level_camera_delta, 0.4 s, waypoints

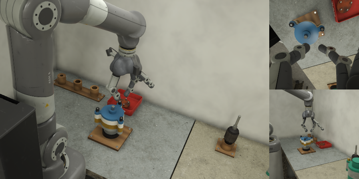R 25 641 864, 0 100 0, 76 0 66, 21, tips 0 -23 176, 30 121 160, 0 21 178, -30 124 158. Camera 853, 7 58 81, 99 -11 0

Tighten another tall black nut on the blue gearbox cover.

R500500480500413500501t500500500i500505496m500500500r500501499
